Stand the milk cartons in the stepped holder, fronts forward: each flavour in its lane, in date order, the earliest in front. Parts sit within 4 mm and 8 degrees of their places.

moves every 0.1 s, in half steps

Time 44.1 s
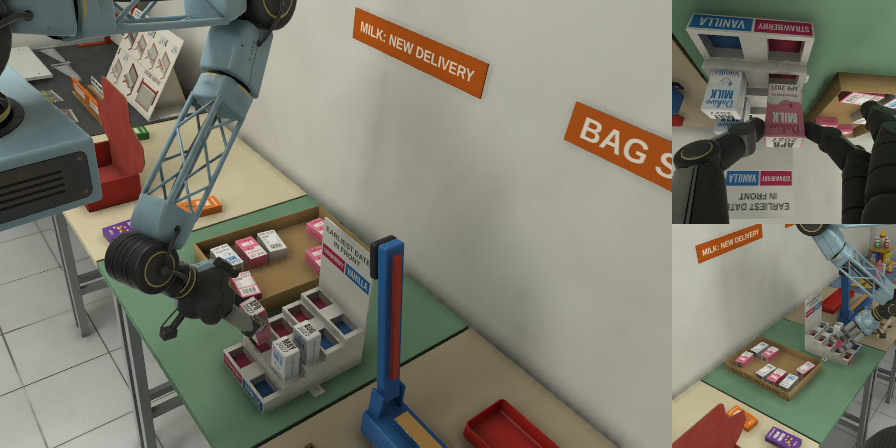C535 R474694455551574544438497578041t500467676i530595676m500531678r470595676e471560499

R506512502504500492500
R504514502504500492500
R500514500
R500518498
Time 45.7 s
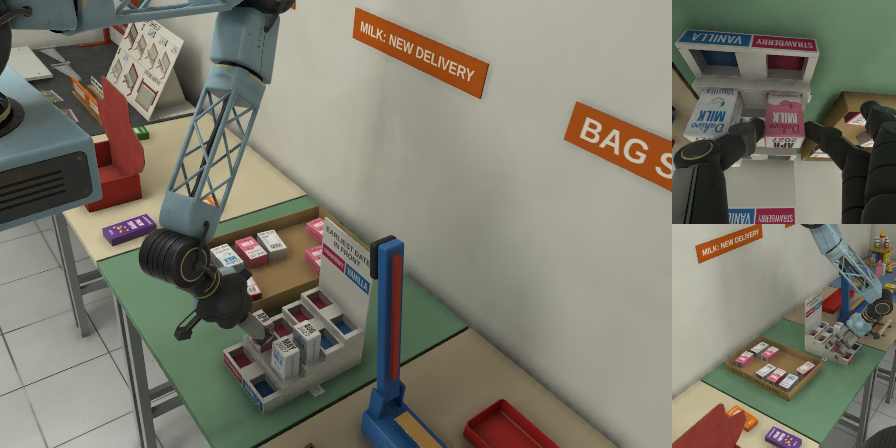C535 R477704457541584536438497578041t500467676i530595676m500531678r470595676e472554499

Rt500502499m500496499
R500498500t500499500m500501500
R502496498
R502488498t500499500
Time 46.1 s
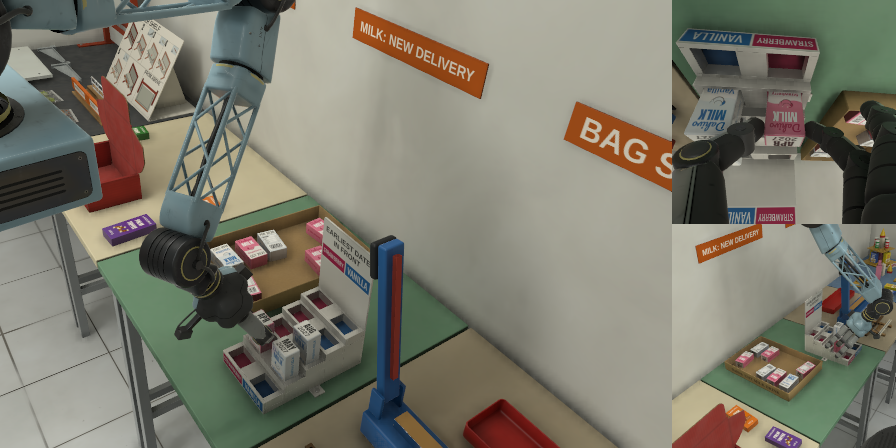C535 R478703457541584536438497578045t500465676i530595676m500533678r470595676e472554499

R500476500m500501500
R500458506498504502500t500497500m500502500
R502446514498508504500t500494500i500510495m500506500r500510495e498424498
R502448530496518506500i500517491m500504500r500519489e492402498
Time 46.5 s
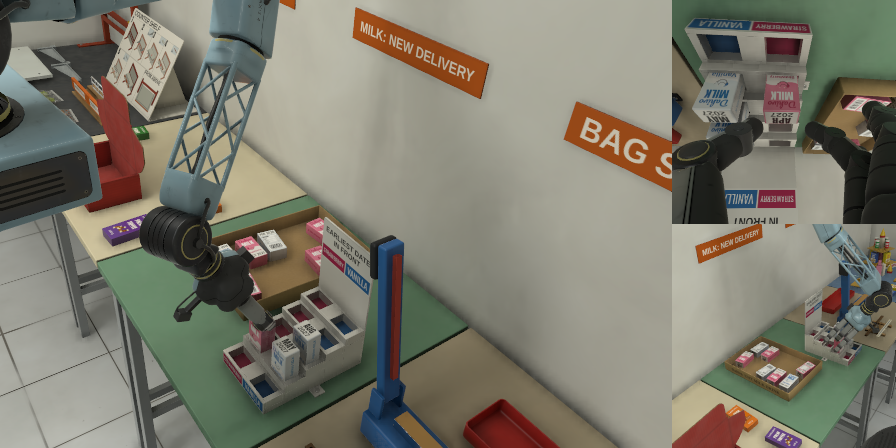C535 R478694459541585534441496581052t500462676i530600674m500537678r470600674e472543499

R502460548496528508500i500517490r500520488e482396500
R502474564494536510500t500499500i500516489r500518488e472396502
R500482572494538512500i500514489r500511492
R500488574496538512500i500511492r500507494
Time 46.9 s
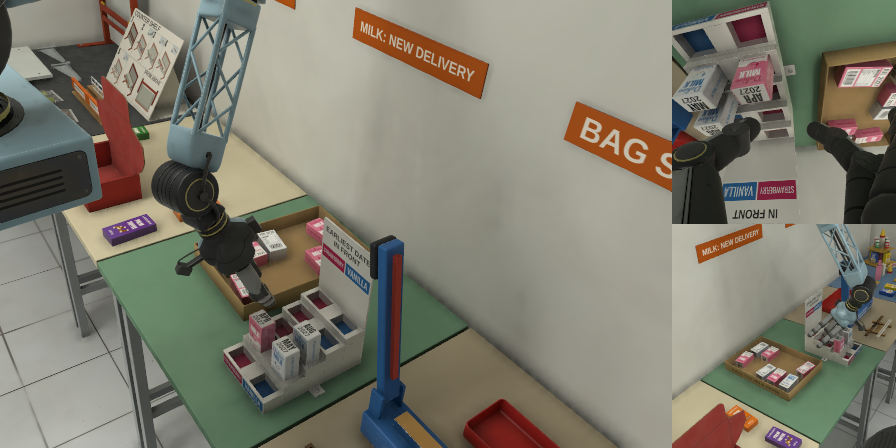C535 R478689472542589520464496593055t500460676i530620661m500538678r470621660e467523499

R502494574496538512500i500507495r500504496
R502498576498538514500
R500500576498538514500
R500502576500536514500
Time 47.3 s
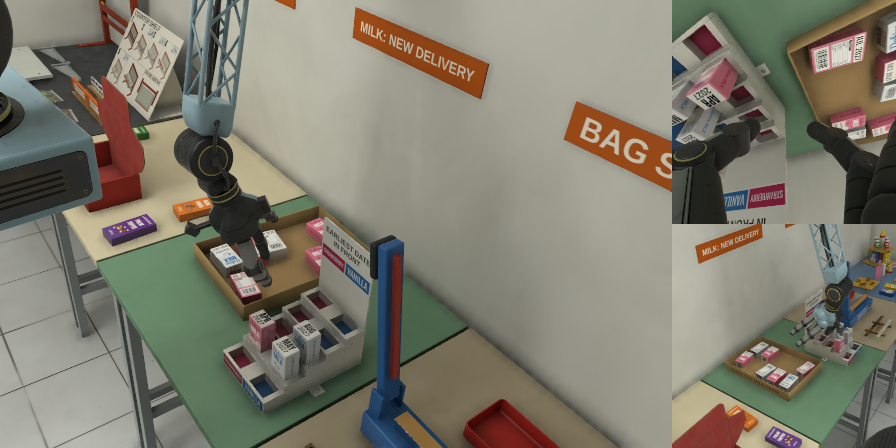C535 R479689487537593507492496600055t500460676i530623658m500538678r470624657e459512501

R502504578500536514500i500502498
R502506576500536514500i500502498
R502506576502538512500
R502506574504538512500
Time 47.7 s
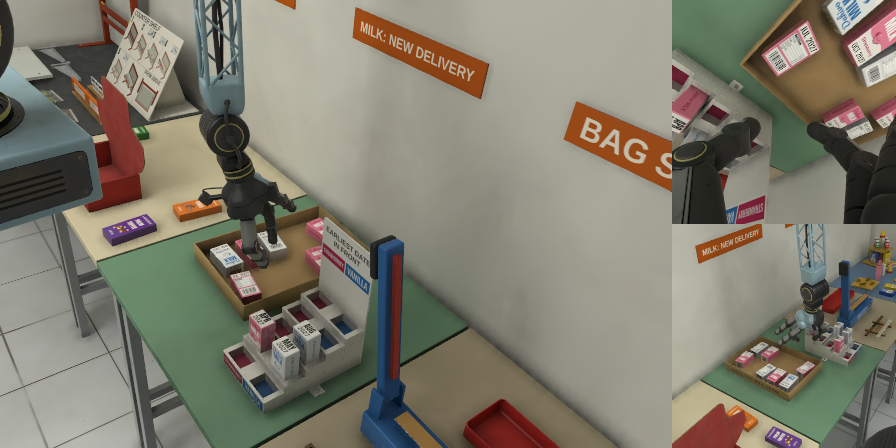C535 R479691503529596499520495598055t500460676i530623659m500538678r470624657e448509505

R500508574504536512500i500503497
R502510576504536512500
R500512576506536512500
R500512576508536512500
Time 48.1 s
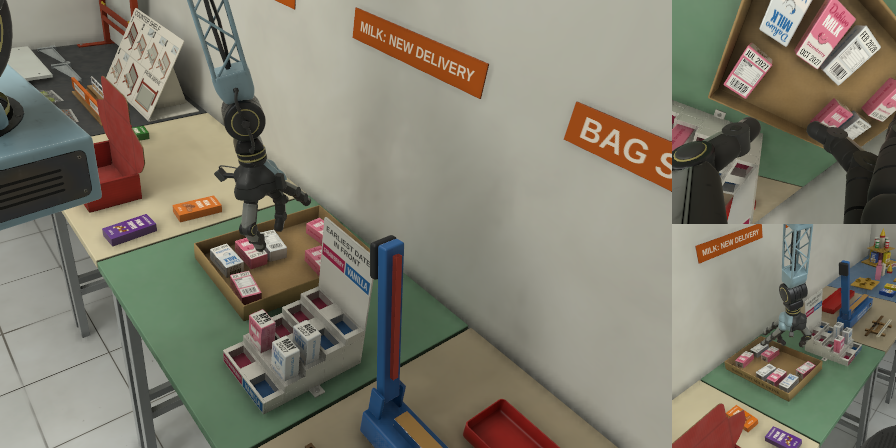C535 R479693519520598495546495588055t500460676i530623659m500538678r470624657e430515513

R502514572508536510500e426552528
R504516572508538510500e440558524
R500518572508538508500
R502520570510536508500
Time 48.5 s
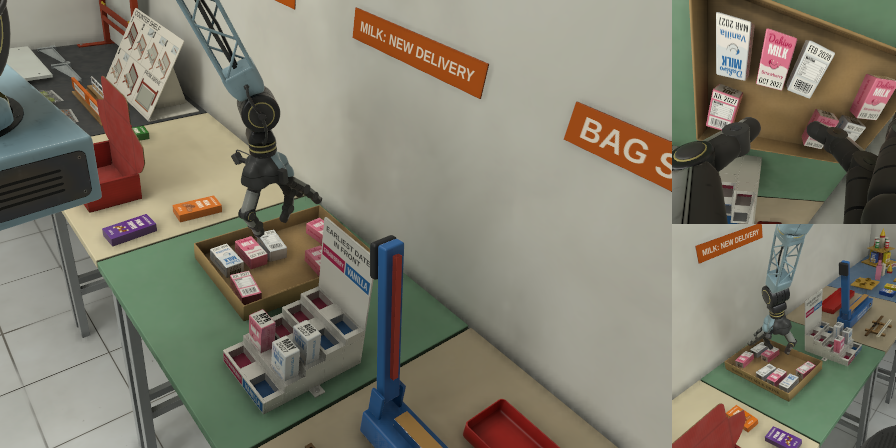C535 R479697535512599496569495572055t500460676i530622659m500538678r470624657e416527519

R504526566510536508500
R504532564512536508500
R500540560512534506500
R502546544510526504500
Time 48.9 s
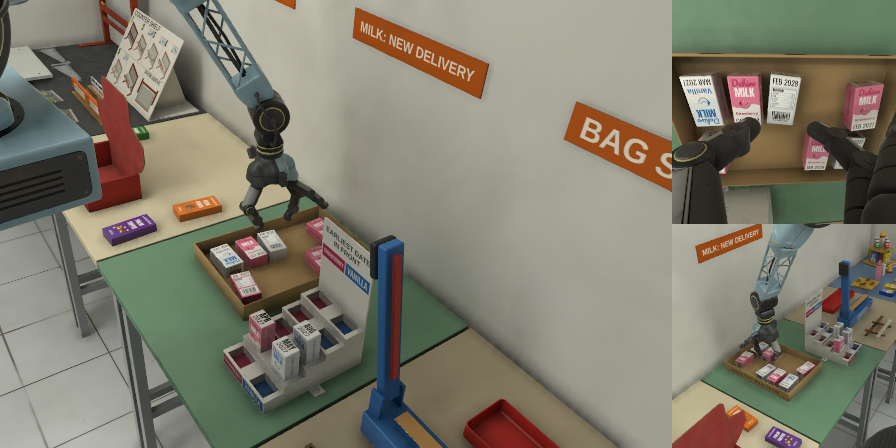C535 R480704548506600501586494551055t500460676i530622659m500538678r470624657e416537520

R502548526506516502500
R502532510e506528500
R500512502502502500500e502510500
Re502500500
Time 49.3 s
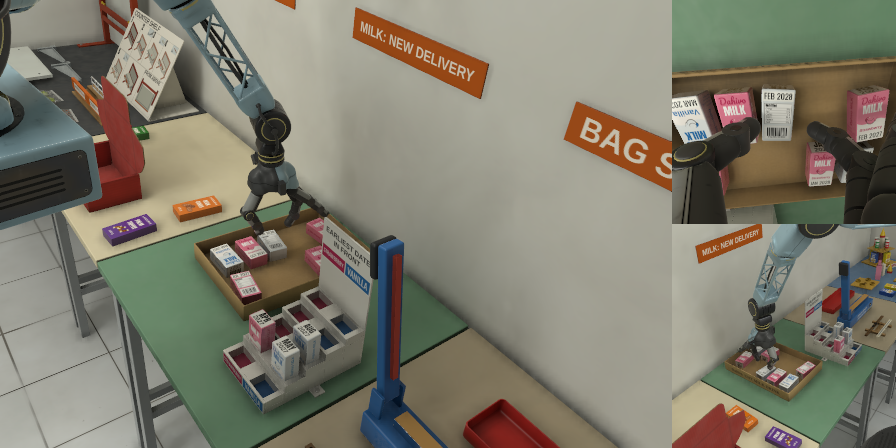C535 R480710551506600502588494547055t500460676i530622659m500538678r470624657e417545520

R502498498502500500500
hold
hold
R502516500
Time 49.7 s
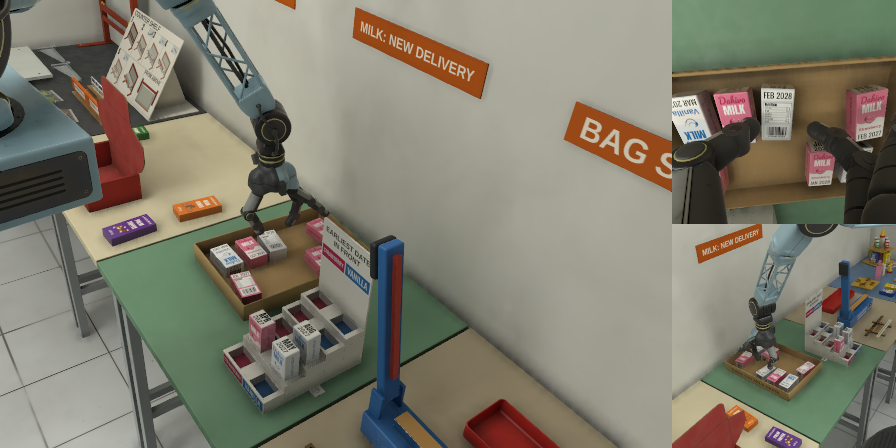C535 R480710551506600503588493547055t500460676i530622659m500538678r470624657e418544520

R504532502
R502536500
R500526502
R500516500
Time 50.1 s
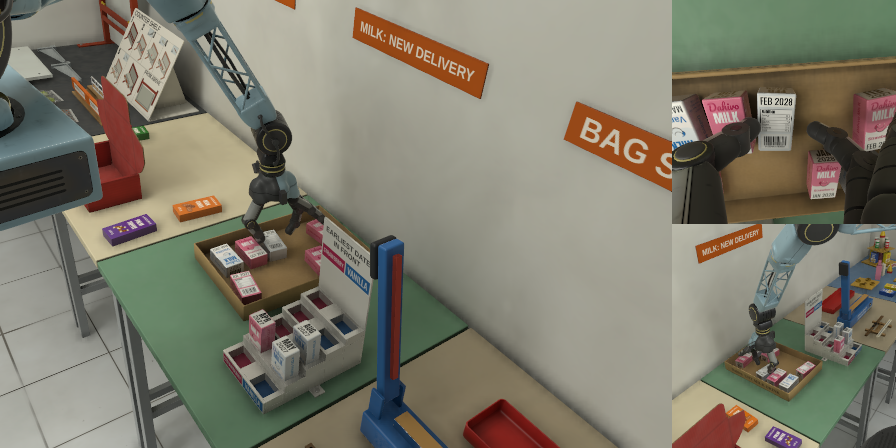C535 R481716551506600503588494547054t500461676i530622659m500538678r470624657e420550520

R504508502
R514502508t500499500
R526500514t500499500
R532502516
